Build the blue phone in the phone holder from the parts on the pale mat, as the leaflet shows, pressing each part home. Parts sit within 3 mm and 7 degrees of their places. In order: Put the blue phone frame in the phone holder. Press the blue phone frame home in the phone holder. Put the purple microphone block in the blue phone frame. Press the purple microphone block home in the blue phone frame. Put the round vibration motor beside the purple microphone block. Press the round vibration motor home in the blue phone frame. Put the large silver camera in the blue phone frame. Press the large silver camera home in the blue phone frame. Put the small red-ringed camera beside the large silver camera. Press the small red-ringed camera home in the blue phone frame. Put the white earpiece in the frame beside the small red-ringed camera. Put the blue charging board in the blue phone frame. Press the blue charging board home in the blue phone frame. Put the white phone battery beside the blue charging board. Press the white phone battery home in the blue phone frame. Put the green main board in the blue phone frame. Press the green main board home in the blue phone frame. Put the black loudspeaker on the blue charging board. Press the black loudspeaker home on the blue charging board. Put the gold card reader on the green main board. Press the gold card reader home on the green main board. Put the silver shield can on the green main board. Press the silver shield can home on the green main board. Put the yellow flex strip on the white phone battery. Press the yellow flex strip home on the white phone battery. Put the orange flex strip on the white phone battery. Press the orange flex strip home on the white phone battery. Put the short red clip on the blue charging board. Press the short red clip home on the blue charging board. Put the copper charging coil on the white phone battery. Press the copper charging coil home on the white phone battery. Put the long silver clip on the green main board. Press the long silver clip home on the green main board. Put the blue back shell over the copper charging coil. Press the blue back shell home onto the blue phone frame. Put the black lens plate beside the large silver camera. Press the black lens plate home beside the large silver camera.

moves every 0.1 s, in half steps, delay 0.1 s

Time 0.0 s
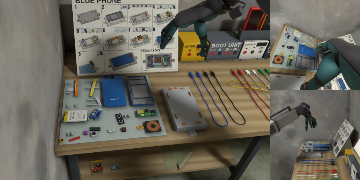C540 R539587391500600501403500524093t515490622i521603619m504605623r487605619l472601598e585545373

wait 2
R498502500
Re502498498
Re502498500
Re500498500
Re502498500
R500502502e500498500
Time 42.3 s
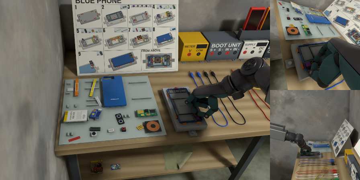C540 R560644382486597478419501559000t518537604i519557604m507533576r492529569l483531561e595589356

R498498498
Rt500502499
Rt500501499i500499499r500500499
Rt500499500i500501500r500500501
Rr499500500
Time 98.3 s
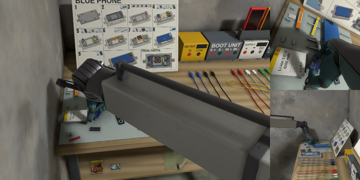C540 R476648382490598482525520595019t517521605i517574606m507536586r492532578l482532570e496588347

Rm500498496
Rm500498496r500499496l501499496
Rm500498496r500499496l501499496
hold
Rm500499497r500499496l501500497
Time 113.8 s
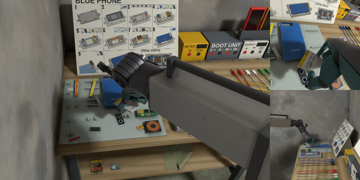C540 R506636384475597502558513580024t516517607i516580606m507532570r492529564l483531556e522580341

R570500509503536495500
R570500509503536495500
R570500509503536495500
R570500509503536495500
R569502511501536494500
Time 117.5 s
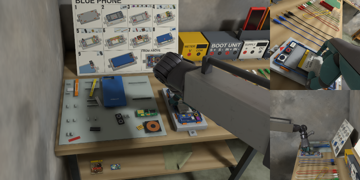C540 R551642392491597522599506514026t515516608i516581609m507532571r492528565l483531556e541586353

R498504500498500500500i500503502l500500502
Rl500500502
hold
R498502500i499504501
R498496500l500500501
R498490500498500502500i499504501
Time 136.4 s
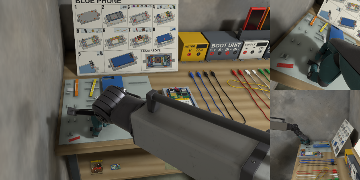C540 R478648366482598493493505600001t517533604i519563605m506536587r491531578l482532570e511591327

R500506500
R500504500
hold
Ri500498500
Rt500503500i500495499
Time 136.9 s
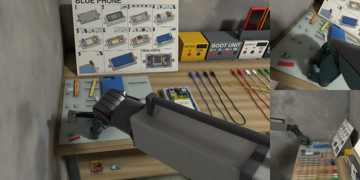C540 R478649366481598493493505600001t517533604i519563605m506536587r491531578l482532570e511592327

hold
Rt500504500i501495499
Rt500501500i501495499
Rt500500499i500498499m500499499r500500499
Rt500502497i500498498m500498496r501499496l501500497
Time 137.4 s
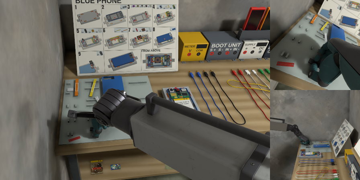C540 R478649366481598493493505600000t517535605i519557604m506536587r491531578l482532570e511592327

Rm500498496l501499496
Rt501504498i501497498m500498496r500499496
Rm500498496r500499496l501499496
Rm500498496r500499496
R498498502t500503498m500499496r500499496l501500497
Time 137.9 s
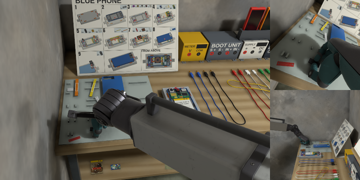C540 R478649366481598493493505600000t518536604i520557603m506533581r492530573l483531564e511592327

R498490502r500499496
R502478500
R514460501m500500498r500500497
R532446503500498500500
R560450507
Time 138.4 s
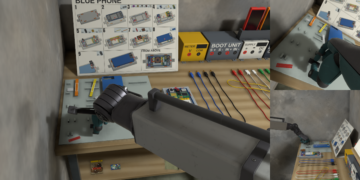C540 R480643367481598493493505600000t518536604i520557603m506533577r492529569l483531561e514585326

R584462510500496500500
R595482513500496500500
R599494514500496500500
R601500514500496500500
R601500514500496500500
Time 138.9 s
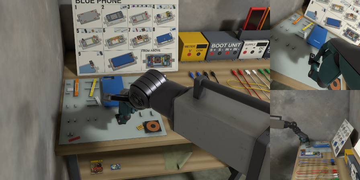C540 R504636370481598493489505599000t518536604i520557603m506533576r492529569l483531561e538580328

R599500514500496498500
R600500512500496498500
R600502512
R599502514500496500500
R597500513
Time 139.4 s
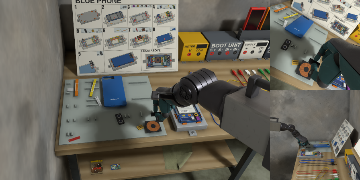C540 R531636373481598493486505599000t518536604i520557603m506533576r492529569l483531561e562580329

R593500513498496498500
R574504508
R552510507500498498500
R526512504
R508514502
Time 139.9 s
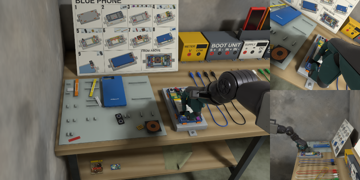C540 R551637376482598492483505598000t518536604i520557603m506533576r492529569l483531561e576581331

hold
R498504500
R498500500
hold
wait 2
R498504500499498506500
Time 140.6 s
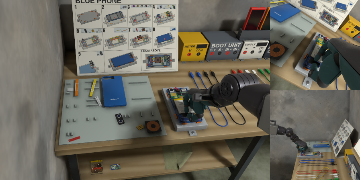C540 R551639376482598492483505598000t518536604i520557603m506533576r492529569l483531561e576582331

R498508502495496511500
R498512502495496513500
R498512502495496511500
R498510500498498508500
R500508500
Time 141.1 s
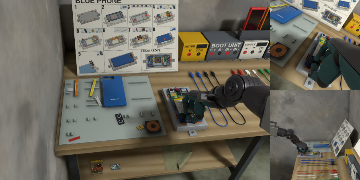C540 R551641376473596488480507598000t518536604i520557603m506533576r492529569l483531561e580585333

R500508500
R498506500
hold
Ri500497499
Rt500501500i500499500r500500499l501500500
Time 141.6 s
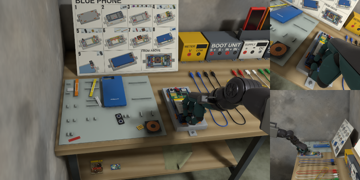C540 R551643376473596488480506598000t518536604i519557603m506533576r492529569l483531561e581586333

Rt500499500i500501500r500500501l500500501
Rr499500500l500500501
Rt500498500r500500499l500500501
Rt500498500i499503501m500501503r500501503l500500502
Ri499503501r500502504l500500504
Rm500501503r499502505l500500505
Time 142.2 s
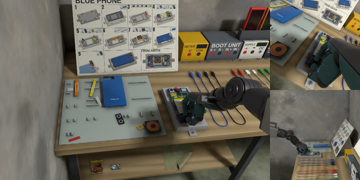C540 R551643376473596488480506598000t518534605i519560604m506533578r492530571l483530563e580586333

Rm500501503l500500504
Rm500501503r500501503l500501502
Rm500501503r500500502l500501502
Rm500501503r500500502l500501502
Rm500501503l500501503
Rm500501503
R498494502m500501503l500501502
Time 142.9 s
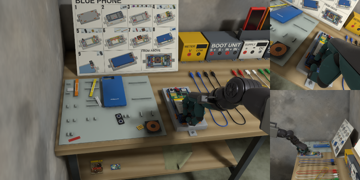C540 R551643376473596488480506598000t518534604i519561604m507535584r491531578l482532569e580586333

R498488500498500498500
R499490494497498485500
R500496490496498472500
R503498488496496464500
R502498490496498464500
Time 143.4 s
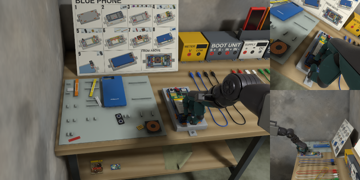C540 R551641375486598486480511597000t518534604i519561604m507536586r491531578l482532570e575582333

R499504494497498477500
R498510498
R498512500498500498500
R498514500
R498514500
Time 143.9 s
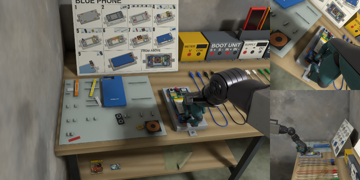C540 R553642374499599484481515597000t518534604i519560603m507536586r491531578l482532570e571582334

R498514498i499503502
Ri499504503
Ri499505505
hold
Ri498506506
Ri498506506
Ri498507507
Rt500499500i498509507
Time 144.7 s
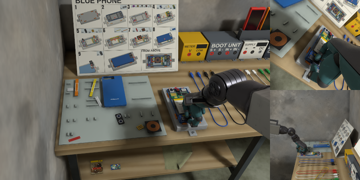C540 R552643374499599485481515597000t518534604i519559602m507536587r491531578l482532570e571582334

R498502498i498510507
R495492497i497511507
R482478498502496502500i497511506
R464468498505492505500i498510504
R442474495508488508500i500500499
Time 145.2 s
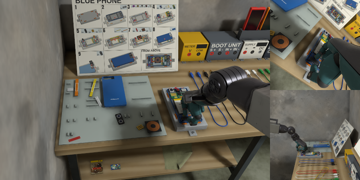C540 R549638374498599486478513597006t518533604i517571609m507536587r491531578l482532570e569579333

R422486493510484510500i501494496
R410496492511482513500i502493496
R408500492511482515500
R410502492511482517500
R413504493511482517500i500499499
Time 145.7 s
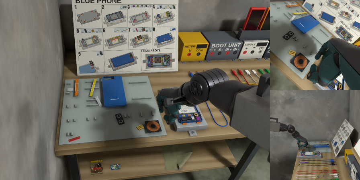C540 R527637372489599494462501593002t518533604i518564605m507536587r491531578l482532570e558581329

R429514495507486514500
R451526497506492510500
R474530498
R490524500502498502500
R498514500
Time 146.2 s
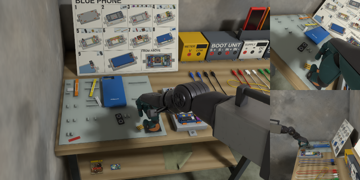C540 R515642371482598498456494590002t518533604i518563605m507536587r491531578l482532570e552587329

hold
hold
hold
R494510499
R490518498
R489522495
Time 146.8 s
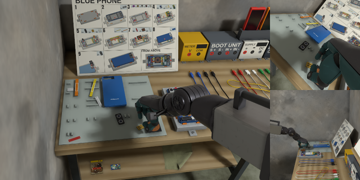C540 R515644371482598498456494589002t518533604i518563605m507536587r491531578l482532570e552590329

R491520496
R493518496
R496516499
R498512500
R498508500
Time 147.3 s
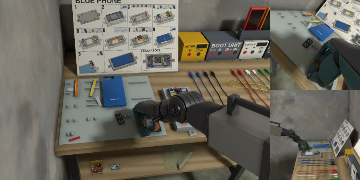C540 R513649370482598498456494589002t518533604i518563605m507536587r491531578l482532570e551593329

R498504500
hold
Rt500503500i500497500
Rt500504500i501495499
hold
Rt500503500i501495499
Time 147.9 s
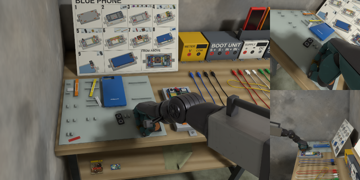C540 R514649370482598498456494589000t518536604i519560604m507536587r491531578l482532570e551594329

Rt500498499i500499499
Rt500501498i500497498m500499498r500499497l501500498
Rm500498496r500499496l501499496
Rt500503499i500497499m500498496r500499496
Rm500498496r500499496l501499496
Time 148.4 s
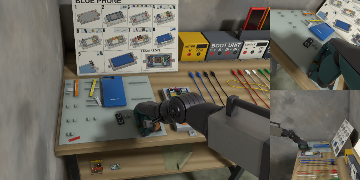C540 R513649370482598498456494589000t518535604i519559604m507534583r492531575l482531567e551594329

Rm500498496r500499496l501500496
Rm500499496r500499496
R498496500i501496498m500499497r500499496l501500498
R498486500
R503468505500502500500m500500497r500500497l501500499
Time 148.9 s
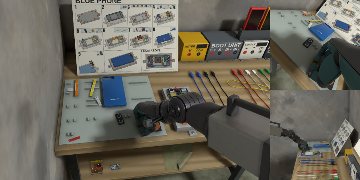C540 R513648370482598498456494589000t518535604i519559604m507532578r492529570l483531562e551593328

R513450517500504500500
R528446533500508500500
R544454551500512500500
R556470562500516500500
R559486568500518500500
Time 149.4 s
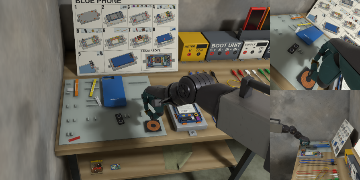C540 R522636380481598499464494593000t518535604i519559604m507533576r492529569l483531561e557583335

R560498571500518500500
R561500569500518498500
R561500569500518498500
R559500568500518498500
R551504558502516498500
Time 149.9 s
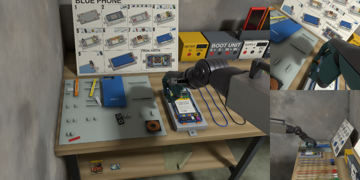C540 R539636399482598501479495598000t518535604i519559604m507533576r492529569l483531561e566583349

R538506543502512500500
R523510528
R510514512500504498500
R502512502500502498500
hold
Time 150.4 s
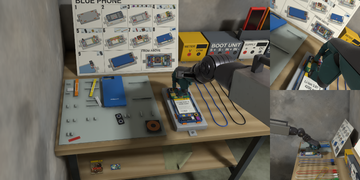C540 R545639405482598503485494599000t518535604i519559604m507533576r492529569l483531561e570585354

hold
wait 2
R496504501500504500500
R496510501498506502500
R496512501498508502500
R498510502498508502500
